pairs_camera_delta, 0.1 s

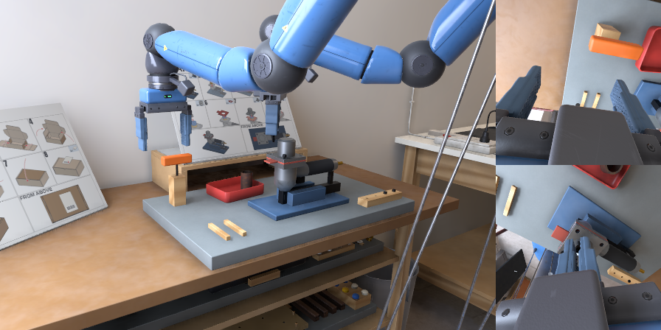R 59 -85 1035, -2 96 26, 23 -25 94, 8. L -190 -52 989, -2 96 27, 83 -13 54, 94. Base. Camera 419, 2 -96 -27

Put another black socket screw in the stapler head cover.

R: position x=-3 y=+21 z=+4 rotation rx=+0.1 ry=-1.6 rz=-0.3 grip=-8 | L: position x=+1 y=+0 z=+0 | base forward=+0 left=+0 turn_left=+0.0
